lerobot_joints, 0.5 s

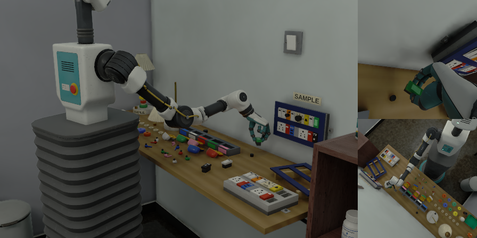R joints 41 14 57 -14 -70 42, 615 -429 98, 0 0 -100, 68 -74 0, 19, tips 15 29 124, 23 64 125, 6 63 126, -10 43 56, -22 42 51. Torso joints 437. Base. Camera -936 -1302 682, 72 64 -27, 66 -75 -1
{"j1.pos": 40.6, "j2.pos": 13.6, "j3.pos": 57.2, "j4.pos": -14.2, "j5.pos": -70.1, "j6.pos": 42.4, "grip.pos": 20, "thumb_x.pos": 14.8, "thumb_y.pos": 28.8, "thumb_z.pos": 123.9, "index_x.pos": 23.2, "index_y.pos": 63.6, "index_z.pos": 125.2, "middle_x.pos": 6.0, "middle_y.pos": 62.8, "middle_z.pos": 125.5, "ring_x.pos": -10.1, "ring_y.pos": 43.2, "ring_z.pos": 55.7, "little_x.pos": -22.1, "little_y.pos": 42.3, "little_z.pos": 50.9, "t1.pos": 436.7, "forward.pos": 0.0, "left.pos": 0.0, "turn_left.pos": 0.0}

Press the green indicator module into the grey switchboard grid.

{"j1.pos": 40.8, "j2.pos": 13.6, "j3.pos": 57.0, "j4.pos": -14.1, "j5.pos": -70.0, "j6.pos": 42.5, "grip.pos": 5, "thumb_x.pos": 16.2, "thumb_y.pos": 41.0, "thumb_z.pos": 120.4, "index_x.pos": 22.4, "index_y.pos": 56.9, "index_z.pos": 123.3, "middle_x.pos": 5.5, "middle_y.pos": 56.4, "middle_z.pos": 122.4, "ring_x.pos": -10.2, "ring_y.pos": 43.4, "ring_z.pos": 55.6, "little_x.pos": -21.7, "little_y.pos": 42.3, "little_z.pos": 50.8, "t1.pos": 436.7, "forward.pos": 9.6, "left.pos": 17.9, "turn_left.pos": -14.0}
